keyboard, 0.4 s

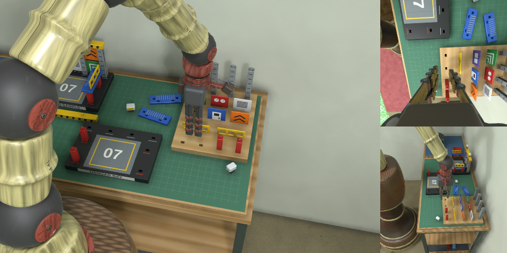R 20 958 818, -1 100 0, 20 0 98, 30. Base. Camera 1094, 0 76 65, 100 -1 0

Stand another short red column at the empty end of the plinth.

> d60 f8 s4
